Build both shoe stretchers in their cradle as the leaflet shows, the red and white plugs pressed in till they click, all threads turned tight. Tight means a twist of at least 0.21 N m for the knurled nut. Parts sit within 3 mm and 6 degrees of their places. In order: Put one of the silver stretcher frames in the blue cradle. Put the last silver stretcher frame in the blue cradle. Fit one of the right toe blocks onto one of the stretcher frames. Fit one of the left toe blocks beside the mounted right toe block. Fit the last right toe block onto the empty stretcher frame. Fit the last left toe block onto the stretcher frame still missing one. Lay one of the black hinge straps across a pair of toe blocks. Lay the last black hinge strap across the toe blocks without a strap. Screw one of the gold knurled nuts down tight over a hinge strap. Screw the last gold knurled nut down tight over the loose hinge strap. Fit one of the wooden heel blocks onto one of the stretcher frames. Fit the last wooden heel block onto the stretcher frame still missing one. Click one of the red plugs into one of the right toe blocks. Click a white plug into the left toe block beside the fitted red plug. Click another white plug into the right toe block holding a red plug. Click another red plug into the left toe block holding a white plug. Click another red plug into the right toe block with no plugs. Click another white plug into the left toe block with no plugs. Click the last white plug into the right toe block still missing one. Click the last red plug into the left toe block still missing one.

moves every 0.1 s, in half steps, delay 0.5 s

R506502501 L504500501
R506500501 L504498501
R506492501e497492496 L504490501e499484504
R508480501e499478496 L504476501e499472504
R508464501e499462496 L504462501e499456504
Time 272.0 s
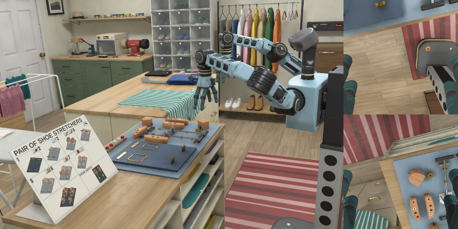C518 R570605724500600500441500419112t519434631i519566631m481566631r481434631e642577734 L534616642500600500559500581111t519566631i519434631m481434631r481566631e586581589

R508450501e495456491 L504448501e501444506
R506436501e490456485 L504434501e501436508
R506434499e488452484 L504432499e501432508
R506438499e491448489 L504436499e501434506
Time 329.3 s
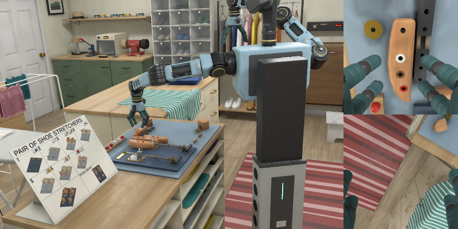C518 R586558755500600500400500491112t519434631i519566631m481566631r481434631e644530710 L445664717500600500592500461046t519531631i519469631m481469631r481531631e484582658

L504528503
L504530503
L504528503
L504526503
L504522503
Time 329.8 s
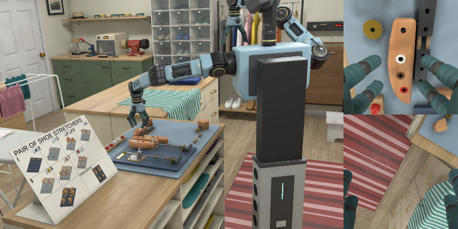C518 R586558755500600500400500491112t519434631i519566631m481566631r481434631e644530710 L445666716500600500592500461046t519531631i519469631m481469631r481531631e485583658

L504518503
L504514503
hold
hold
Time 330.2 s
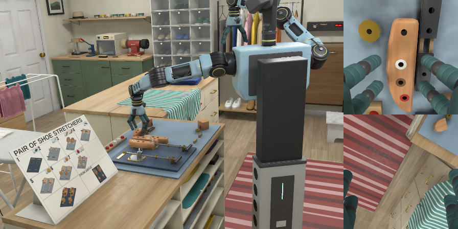C518 R586558755500600500400500491112t519434631i519566631m481566631r481434631e644530710 L445670717500600500592500461046t519531631i519469631m481469631r481531631e485585659

hold
Lt500494500i500505500m500505500r500494500
Lt500498500i500502500m500502500r500498500
Lt500493499i500510499m500510499r500489498
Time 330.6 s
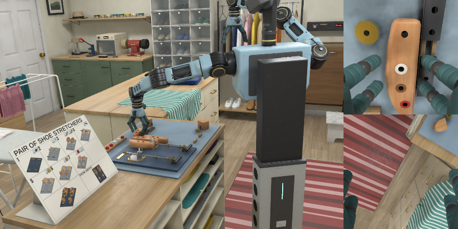C518 R586558755500600500400500491112t519434631i519566631m481566631r481434631e644530710 L445672717500600500592500461046t519531631i519469631m481469631r481531631e486587660

Lt500495500i500504500m500504500r500495500
Li500504500m500504500r500496500
Li500504499m500505499r500495499
Lt500492497i500515496m500515496r500485496
Lt500486495i500523492m500524492r500477492
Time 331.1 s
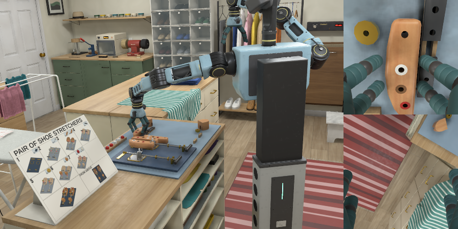C518 R586558755500600500400500491112t519434631i519566631m481566631r481434631e644530710 L445672717500600500592500461038t519527631i519473631m481473631r481527631e486587660

Lt500485494i500524491m500524491r500476491
Lt500486495
Lt500486496i500523492
hold
hold
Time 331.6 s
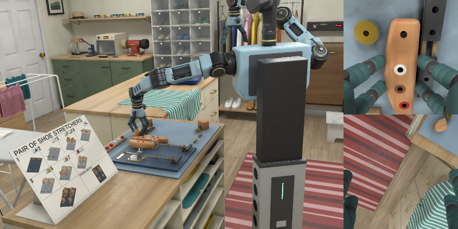C518 R586558755500600500400500491112t519434631i519566631m481566631r481434631e644530710 L445672717500600500592500461032t519524630i519476630m481475631r481524631e486587660

hold
hold
L506502501
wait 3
L504490501
L504476501
L504454503
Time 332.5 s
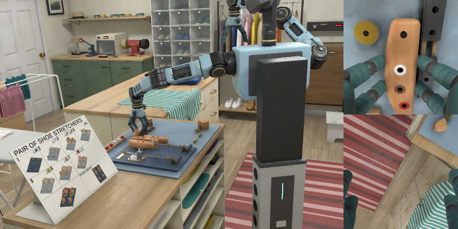C518 R586558755500600500400500491112t519434631i519566631m481566631r481434631e644530710 L445672717500600500592500461031t519524630i519476630m481475630r481524631e486587660

L504434501500498500500
L505410495500486500500
L504398484500468500500
L502416466498434500500
L503448448498402498500
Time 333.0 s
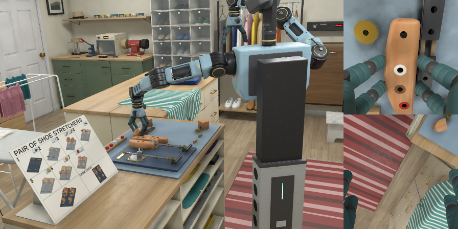C518 R586558755500600500400500491112t519434631i519566631m481566631r481434631e644530710 L445670716500600500592500461031t519524630i519476630m481476630r481524631e485585659

L503476434498378498500
L502492428500368498500
L502498424500364498500e507444450
L502500424500362498500
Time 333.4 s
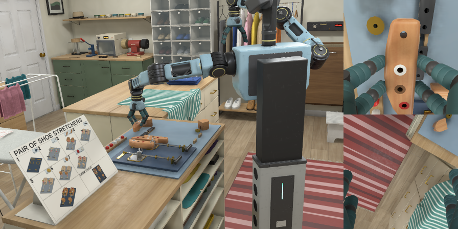C518 R586558755500600500400500491112t519434631i519566631m481566631r481434631e644530710 L445657715499600500595501469031t519524630i519476630m481476630r481524631e484576653

L502500424500360498500
L504502424498360498500
L504502424498360498500
L504500424498362500500
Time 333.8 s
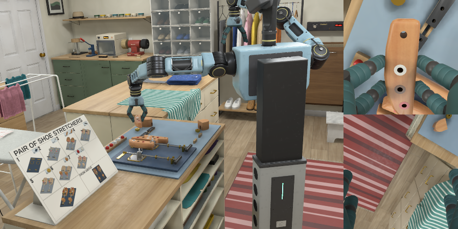C518 R586558755500600500400500491112t519434631i519566631m481566631r481434631e644530710 L445652705500600500595500531031t519524630i519476630m481476630r481524631e484566646

L502500424498362500500
L502500424498362500500
L502500424500360498500
L502500426500360498500
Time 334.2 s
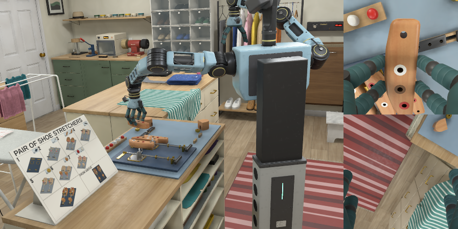C518 R586558755500600500400500491112t519434631i519566631m481566631r481434631e644530710 L445652691500600501541499591031t519524630i519476630m481476630r481524631e486558640

L502500426500360498500
L502500426498362498500
L504500424498362498500e512482487
L504500426498362500500e510486487
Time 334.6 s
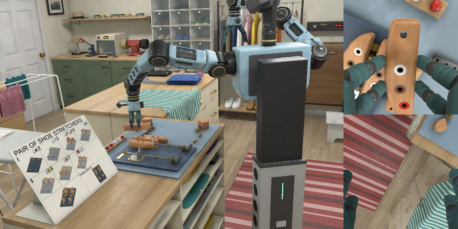C518 R586558755500600500400500491112t519434631i519566631m481566631r481434631e644530710 L445652680500600501477499597031t519524630i519476630m481476630r481524631e489550636

L502500426498362500500e510490489
L502500426498362500500
L502500426500362498500
L502498424500362498500
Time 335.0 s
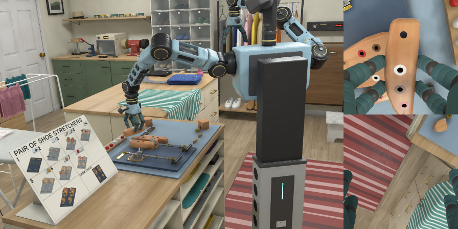C518 R586558755500600500400500491112t519434631i519566631m481566631r481434631e643530710 L445652668500600501417499555031t519524630i519476630m481476630r481524631e492544635

L502498424500362498500
L502500428498366498500
L502504442498390500500
L502510458498420500500
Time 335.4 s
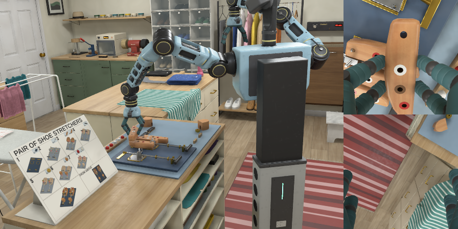C518 R586558755500600500400500491112t519434631i519566631m481566631r481434631e643531710 L445652654500600501403500475031t519524630i519476630m481476630r481524631e494539635

L503516476498454500500
L503522490
L504518499
L504510503500496500500
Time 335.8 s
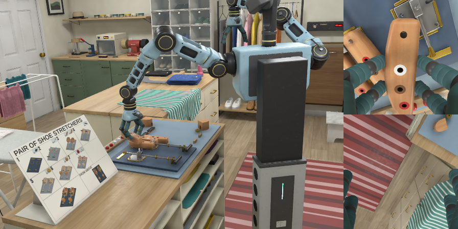C518 R586558755500600500400500491112t519434631i519566631m481566631r481434631e643531710 L445652644500600502437501422031t519524630i519476630m481476630r481524631e495537637

L504504503
hold
hold
hold
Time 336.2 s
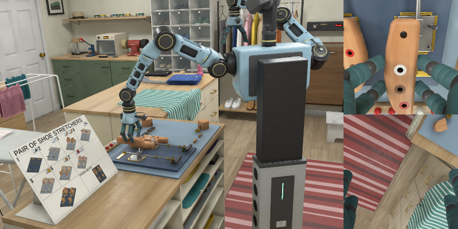C518 R586558755500600500400500491112t519434631i519566631m481566631r481434631e643531710 L444655639500600501460501408031t519524630i519476630m481476630r481524631e494539638

hold
hold
L503498504
L501498504
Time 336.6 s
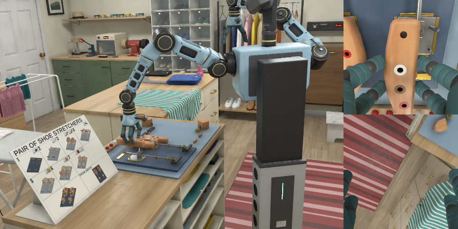C518 R586558755500600500400500491112t519434631i519566631m481566631r481434631e643531710 L444656639500600501461501408031t519524630i519476630m481476630r481524631e494539637

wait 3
L503504504
L503508506500500502500
L503510506
L501512504
L503516504
L504520503
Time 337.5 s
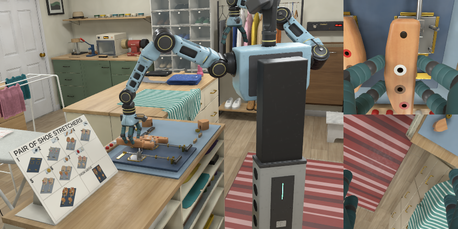C518 R586558755500600500400500491112t519434631i519566631m481566631r481434631e643531710 L444656639500600501461501408031t519524630i519476630m481476630r481524631e494539638

L503520504
L503520504
L503514504
hold
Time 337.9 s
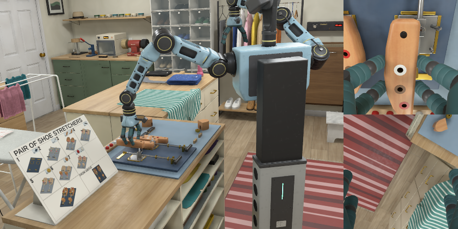C518 R586558755500600500400500491112t519434631i519566631m481566631r481434631e643531710 L444658640500600501461501408031t519524630i519476630m481476630r481524631e493540638

Lt500487497m500524491r500476491
hold
hold
L503512504
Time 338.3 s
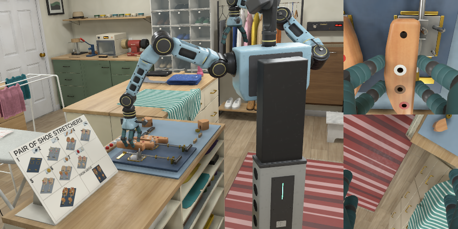C518 R586558755500600500400500491112t519434631i519566631m481566631r481434631e643531710 L444661640500600501461501408031t519524630i519476630m481476630r481524631e492543638

L503522504
L503528504502500502500
L504526503t500490497i500518494m500518494r500482494
Lt500497499i500506498m500506498r500494498
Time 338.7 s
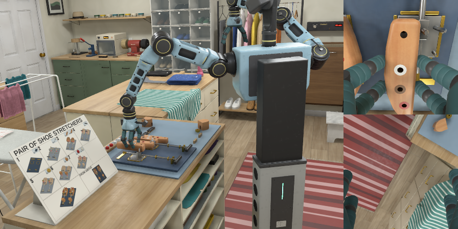C518 R586558755500600500400500491112t519434631i519566631m481566631r481434631e643531710 L444661640500600501461501408031t519524631i519476630m481476630r481524631e492543638

L503510504500500500500t500501500i500499500m500499500r500501500
L503502504t500503500i500497500m500497500r500503500
hold
hold
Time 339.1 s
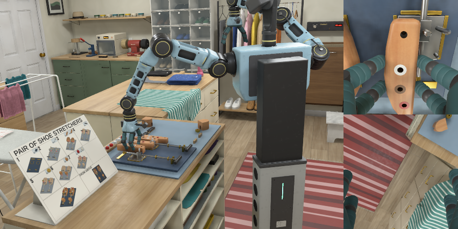C518 R586558755500600500400500491112t519434631i519566631m481566631r481434631e643531710 L444665640499600502461502408032t519524631i519476630m481475630r481524631e491545638

Li500499500r500501500
Lt500501500i500498500m500499500r500501500
L504496503
L504486503r500501500
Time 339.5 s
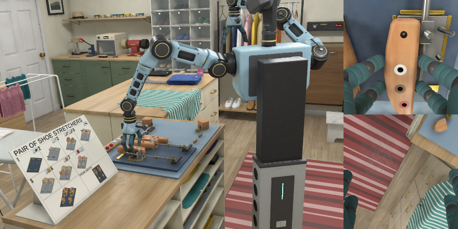C518 R586558755500600500400500491112t519434631i519566631m481566631r481434631e643531710 L444666640499600502461502408037t519527631i519473630m481473631r481527631e490546638

L503474504
L503454504i500499501
L505436505e517476478
L504410503e525460475
L504394503e534452474
L504392503
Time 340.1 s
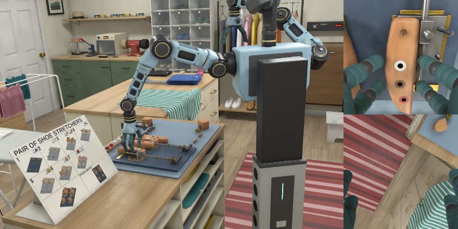C518 R586558755500600500400500491112t519434631i519566631m481566631r481434631e643531710 L444664640499600502461502408040t519528631i519472630m481472631r481528631e491545638

L504406503
L503436504
L501464504
hold
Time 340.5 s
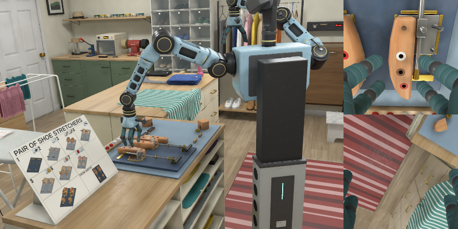C518 R586558755500600500400500491112t519434631i519566631m481566631r481434631e643530710 L444652640499600502461502408041t519528631i519471631m481472631r481528631e496536636

hold
hold
hold
hold
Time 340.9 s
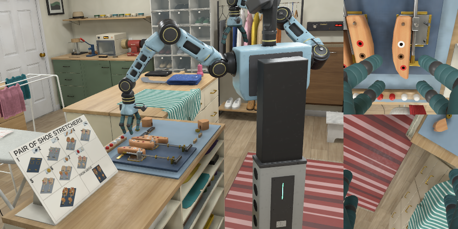C518 R586558755500600500400500491112t519434631i519566631m481566631r481434631e643530710 L444640640499600502461502408041t519528631i519471631m481472631r481528631e501529636

L505500505500502500500
L507502505498512500500
L511504506496526499500
L515508506494544499500
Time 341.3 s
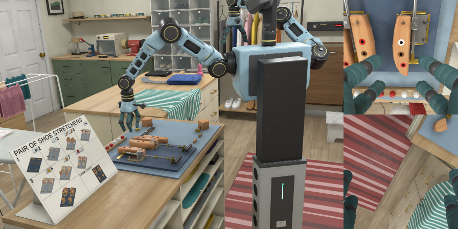C518 R586558755500600500400500491112t519434631i519566631m481566631r481434631e643530710 L444639640499600502461502408041t519528631i519471631m481472631r481528631e501529636

L519508507492564499500
L523510507490582499500
L527512510488602498500e490518487
L529512510488618496500e489518489
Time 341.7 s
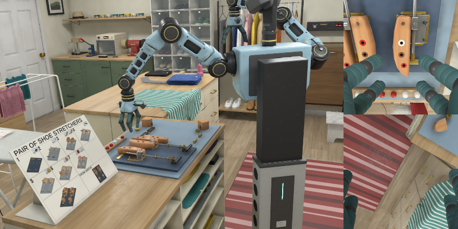C518 R586558755500600500400500491112t519434631i519566631m481566631r481434631e643530710 L444640640500600502456501410041t519528631i519471631m481472631r481528631e501529636

L530514514487636494500e489516489
L530512516485650492500e492516485
L530512520483666490500e492516485
L531512524483678488500e492516483
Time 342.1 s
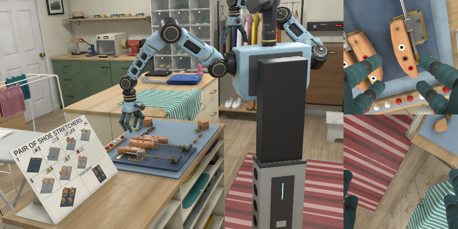C518 R586558755500600500400500491112t519434631i519566631m481566631r481434631e643530710 L448641640500600496420498440041t519528631i519471631m481472631r481528631e502529635

L531510528482690485500e494514483
L528508534480700485500e494514481
L525506540478708485500e496512481
L524504546476712483500e497512479
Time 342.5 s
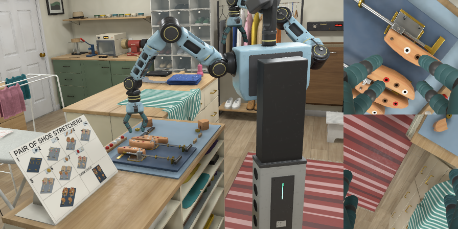C518 R586558755500600500400500491112t519434631i519566631m481566631r481434631e643530710 L451643642499599490400499505041t519528631i519471631m481472631r481528631e502529636

L525504552472716484500
L525502558470718486500
L526500562467718488500
L528498566465716489500e499510480
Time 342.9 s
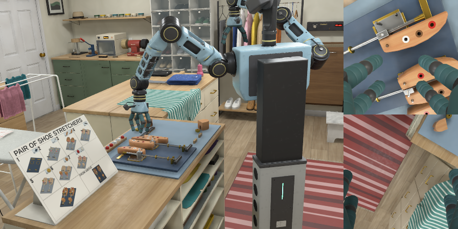C518 R586558755500600500400500491112t519434631i519566631m481566631r481434631e643530710 L455644646492598484455511589041t519528631i519471631m481472631r481528631e502528635

L529496570463712493500e499508480
L531496573462704497500e498508482
L532494575462696501500e500506484
L535494573461686505500e502504488
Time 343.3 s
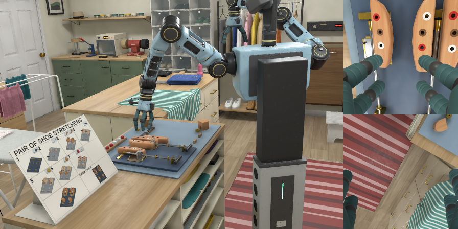C518 R586558755500600500400500491112t519434631i519566631m481566631r481434631e643530710 L458644655479597485574526562041t519528631i519471631m481472631r481529631e503528635

L537492571462674509500e503502490
L538492566464660511500e505498493
L538492562468646514500e505496495
L535492555470630516500e505496495
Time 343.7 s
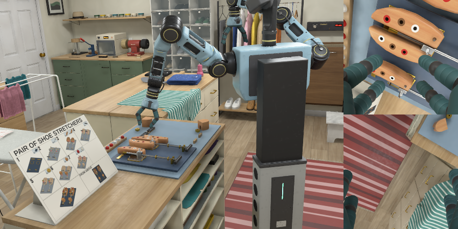C518 R586558755500600500400500491112t519434631i519566631m481566631r481434631e643530710 L461643664470595493591527469041t519528631i519471631m481472631r481529631e503528633

L534494551474612515500e504496497
L531496542478594515500e506496497
L526496536482574512500e506494497
L521498527487554510500e506494497
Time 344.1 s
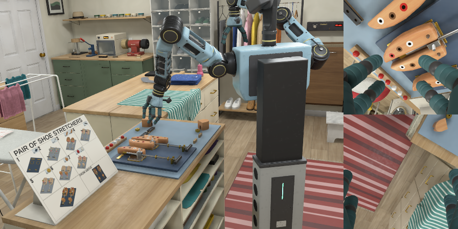C518 R586558755500600500400500491112t519434631i519566631m481566631r481434631e643530710 L466641676463593507521515403041t519528631i519471631m481472631r481529631e503528632

L513500520493534507500
L511502511496518503500
hold
hold
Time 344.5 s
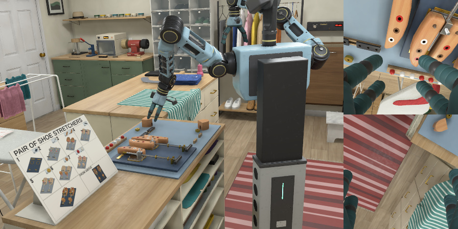C518 R586558755500600500400500491112t519434631i519566631m481566631r481434631e643530710 L470640681461591514475504403041t519528631i519471631m481472631r481529631e503529632

hold
hold
hold
hold
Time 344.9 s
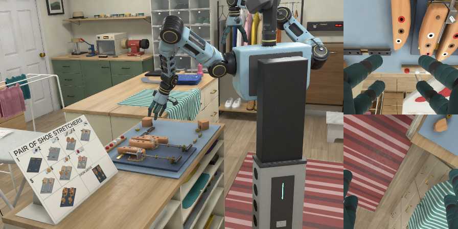C518 R586558755500600500400500491112t519434631i519566631m481566631r481434631e643530710 L471639683461590517460500408041t519528631i519471631m481472631r481529631e503528632

L503506504
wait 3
L505510505t500501501m500499501r500501501
L505542505
L505578505t500501500r500501500
L505608505
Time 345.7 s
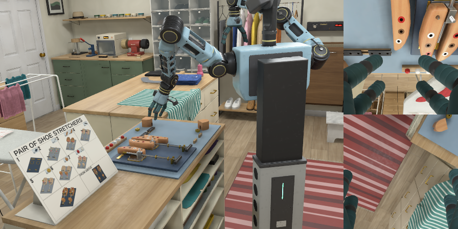C518 R586558755500600500400500491112t519434631i519566631m481566631r481434631e643530710 L471640683461591517460500408041t519528631i519471631m481472631r481529631e503529632

L503618504
L503598504
L506568503
L506538503
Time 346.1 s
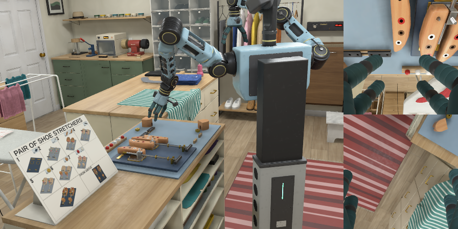C518 R586558755500600500400500491112t519434631i519566631m481566631r481434631e643530710 L471646683461591517460500408043t519530631i519471631m481471631r481530631e500533632

hold
L505508505
hold
hold
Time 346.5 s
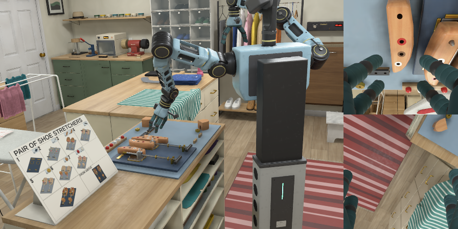C518 R586558755500600500400500491112t519434631i519566631m481566631r481434631e643530710 L471660683461591517460500408043t519530631i519471631m481471631r481530631e491546635

hold
hold
hold
L501500504
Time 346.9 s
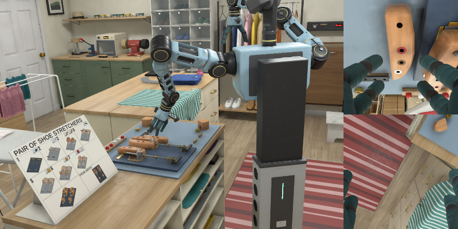C518 R586558755500600500400500491112t519434631i519566631m481566631r481434631e643530710 L472661683461591517460500408043t519530631i519471631m481471631r481530631e490548635

L501500504
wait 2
L501512504
L501522504
L501530504
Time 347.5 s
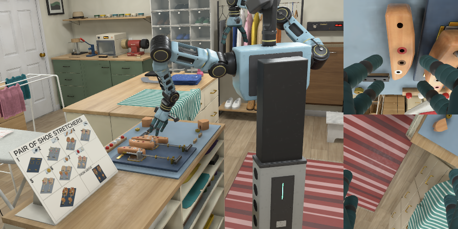C518 R586558755500600500400500491112t519434631i519566631m481566631r481434631e643530710 L472661683461591517460500408043t519530631i519471631m481471631r481530631e490548635

L502532502
L504528503
L504524503
L503520504
L503520504t500495500i500506499m500506499r500495500
